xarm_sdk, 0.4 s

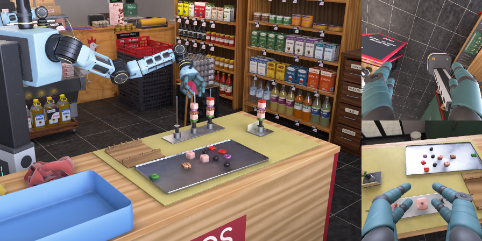R 460 -617 211, -32 -60 -73, -89 46 1, 40, tips 19 -28 131, 19 28 131, -19 27 131, -19 -27 131. L 419 341 302, 0 0 -100, 0 -100 0, 112, tips 19 66 131, 19 -66 131, -19 -66 131, -19 66 131. Base. Camera -1123 -1576 751, 79 52 -34, 55 -84 0
right.set_servo_cartesian([460.2, -617.1, 211.0, 179.3, -43.0, -117.2])
right.set_gripper_position(304)
right.move_thumb(18.6, -28.1, 131.3)
right.move_index(18.6, 28.1, 131.0)
right.move_middle(-18.6, 27.5, 130.9)
right.move_ring(-18.6, -27.3, 130.7)
left.set_servo_cartesian([419.1, 341.5, 302.5, 179.9, 0.1, 0.0])
left.set_gripper_position(850)
left.move_thumb(18.6, 66.1, 131.0)
left.move_index(18.6, -66.1, 131.0)
left.move_middle(-18.6, -66.1, 131.0)
left.move_ring(-18.6, 66.1, 131.0)
base.move(0.0, 0.0, 0.0)

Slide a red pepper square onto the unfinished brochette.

right.set_servo_cartesian([435.3, -682.5, 208.3, 179.4, -44.3, -112.3])
right.set_gripper_position(306)
right.move_thumb(18.6, -27.7, 131.3)
right.move_index(18.6, 28.5, 130.9)
right.move_middle(-18.6, 27.6, 131.0)
right.move_ring(-18.6, -27.1, 130.2)
left.set_servo_cartesian([419.1, 341.6, 302.5, 179.9, 0.1, 0.0])
